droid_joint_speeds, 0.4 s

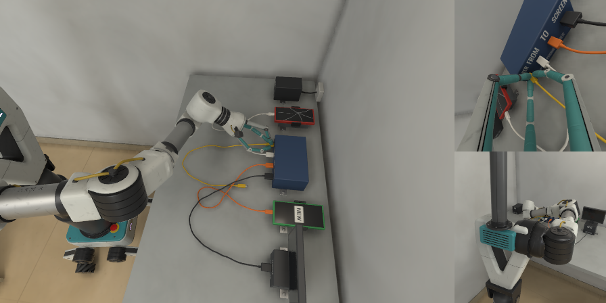R joints 96 0 -114 76 39 -71 -75, 829 114 51, 78 -11 -61, -61 9 -79, 7, tips 0 -4 197, 11 6 199, -12 7 199. Torso joints 253. Base. Camera 684 -376 781, -2 54 -84, 100 -2 -3

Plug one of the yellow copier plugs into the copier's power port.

[0.08, 0.04, 0.01, 0.16, 0.05, -0.09, 0.04, 0.87, 0.000, -0.031, 0.006, 0.010, 0.006, 0.002, -0.019, 0.011, 0.003, 0.000, 0.000, 0.000, 0.000]
